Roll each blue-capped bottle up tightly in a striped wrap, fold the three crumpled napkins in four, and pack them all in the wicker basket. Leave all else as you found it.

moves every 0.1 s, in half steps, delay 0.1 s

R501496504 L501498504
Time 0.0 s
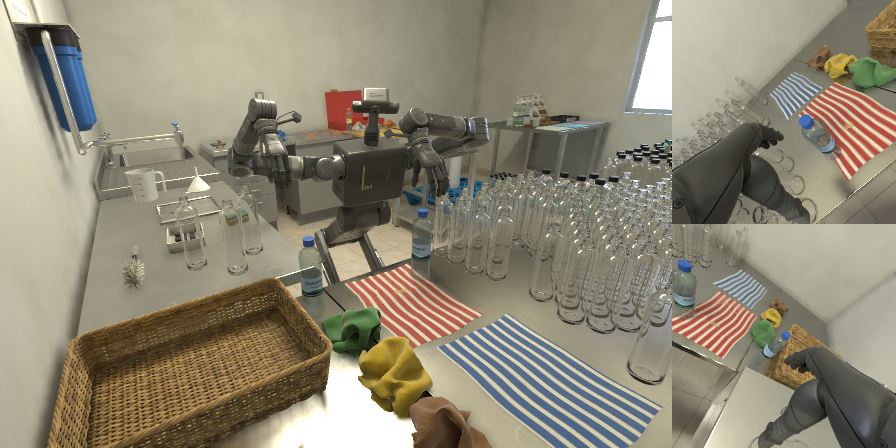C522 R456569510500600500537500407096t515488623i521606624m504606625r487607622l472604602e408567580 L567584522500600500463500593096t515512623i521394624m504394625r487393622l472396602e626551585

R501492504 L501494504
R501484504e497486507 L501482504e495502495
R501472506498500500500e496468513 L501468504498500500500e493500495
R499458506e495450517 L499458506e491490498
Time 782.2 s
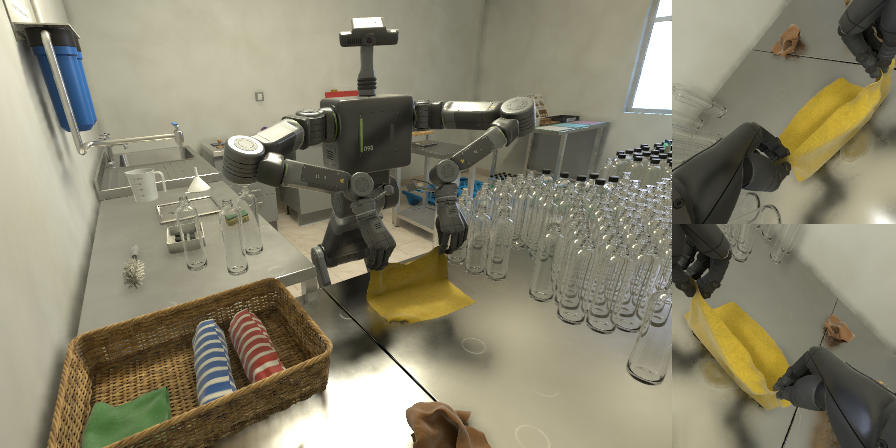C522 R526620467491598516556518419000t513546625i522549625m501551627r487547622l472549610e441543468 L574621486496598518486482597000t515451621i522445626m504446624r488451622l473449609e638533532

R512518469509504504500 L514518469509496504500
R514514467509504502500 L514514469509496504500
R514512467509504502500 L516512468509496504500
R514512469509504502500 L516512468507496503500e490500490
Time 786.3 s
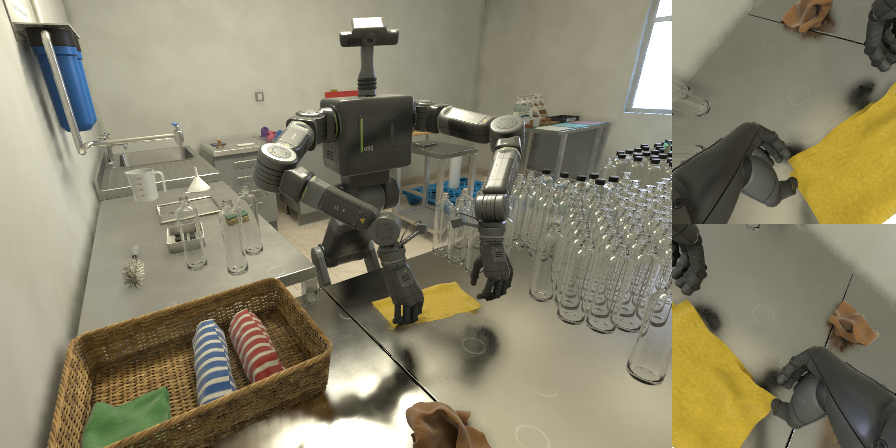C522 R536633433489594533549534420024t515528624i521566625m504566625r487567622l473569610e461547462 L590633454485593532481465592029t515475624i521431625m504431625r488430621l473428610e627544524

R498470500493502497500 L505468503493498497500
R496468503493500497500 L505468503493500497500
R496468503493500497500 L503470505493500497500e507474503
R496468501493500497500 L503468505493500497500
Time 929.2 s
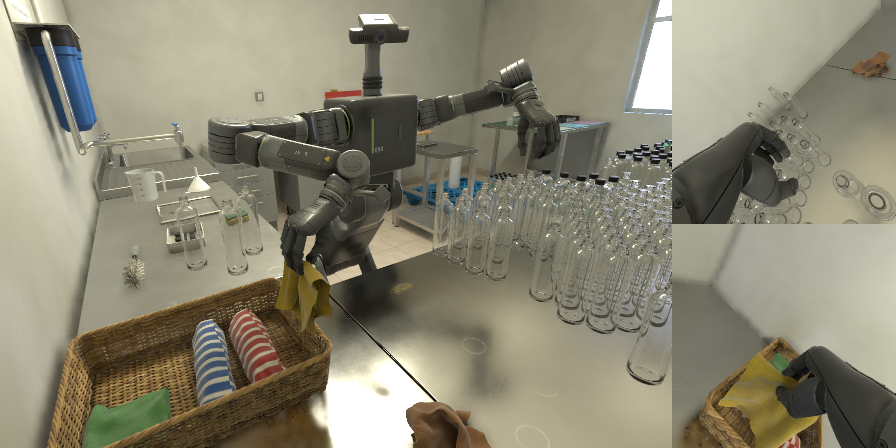C522 R479585403477596484430472434000t517547621i520561626m504558624r487553622l472555609e436530458 L630552492500600500468500595031t515476625i521430626m504430626r487429621l472427609e658517585

R420500488492508510500m500493498
R421500492494508509500
R419500494494508509500i500481492m500493497
R418500496494510509500t502520490m500492497r500499500l500499500
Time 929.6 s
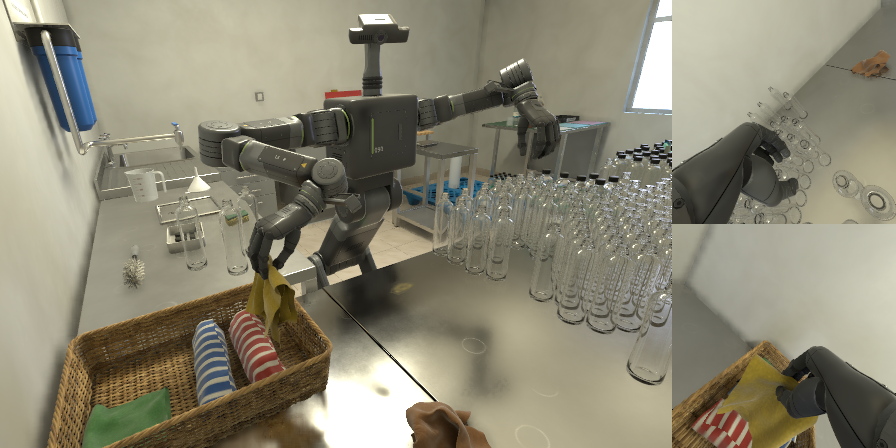C522 R463585400470593481429465439000t517547621i520561626m504558625r487553622l472555609e429532465 L630552492500600500468500595031t515476625i521430626m504430626r487429621l472427609e658517585

R420502498494510511500
R421502502494510511500i501480493
R419504502494508511500
R421504504494508509500
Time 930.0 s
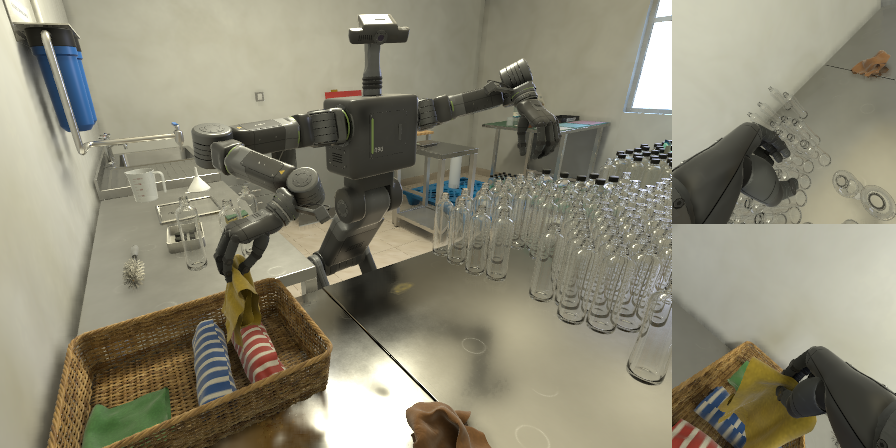C522 R446586399462590479428457446000t517547621i521561626m503557625r487553622l472555609e422535472 L630552492500600500468500595031t515476625i521430626m504430626r487429621l472427609e658517585

R421506504496508509500t501521489i497480492r500499500l500499500
R422506506496510509500
R420508506496510509500i497480492m501493497
R422510506497508507500e482512534
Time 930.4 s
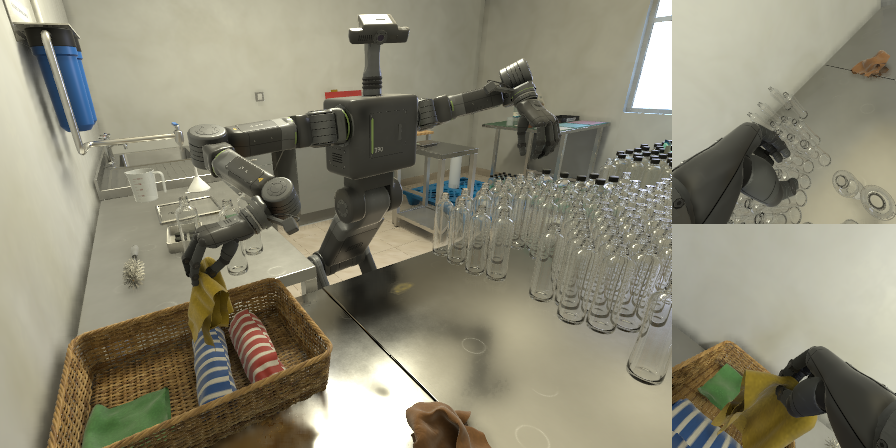C522 R429587400455587479427451451000t517548621i522560626m503556625r487552622l472554609e417536479 L630552492500600500468500595031t515476625i521430626m504430626r487429621l472427609e658517585

R422514506497506507500
R429524504498506502500
R436538505
R447554502
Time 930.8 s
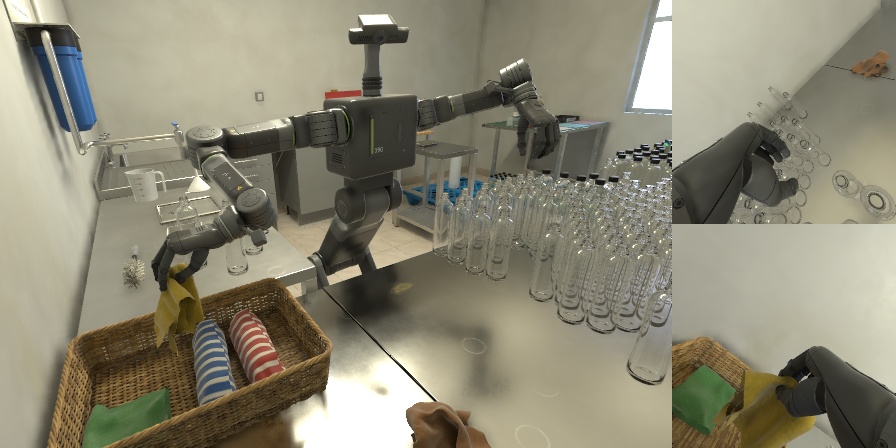C522 R413591401451585480427448456000t517548621i523560626m504556625r487552622l472554609e414538485 L630552492500600500468500595031t515476625i521430626m504430626r487429621l472427609e658517585

R460562502500502500500
R472564502502502498500
R480560502
R486548503502500498500
